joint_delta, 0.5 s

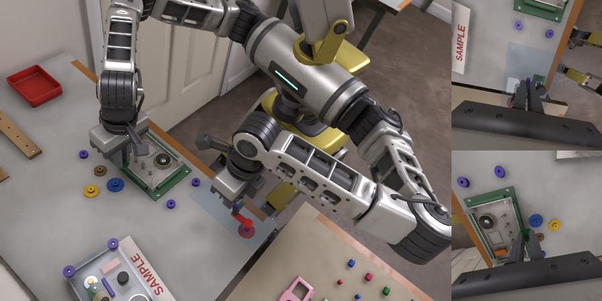R joints 108 23 -102 81 -74 87 -43, 500 -97 74, 1 0 -100, 99 15 1, 11. L joints 111 40 -92 110 -71 95 -11, 389 134 114, 0 0 -100, -99 -15 0, 6. Torso joints 253. Base. Camera 719 316 737, -51 -36 -78, -74 65 18

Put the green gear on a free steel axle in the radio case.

R521627476649490484517489 L501499500500500501500494 B500500500
